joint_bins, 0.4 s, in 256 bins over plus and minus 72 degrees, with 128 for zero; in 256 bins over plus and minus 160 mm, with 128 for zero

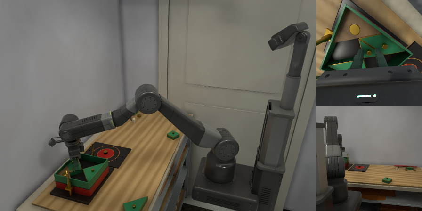R joints -27 61 43 0 77 -13, 706 255 105, 0 0 -100, 64 -77 0, 30. Torso joints 447. Base. Camera 19 1073 896, 29 -85 -43, -95 -32 0

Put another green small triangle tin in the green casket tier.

128 125 126 128 133 128 70 128 128 128 128
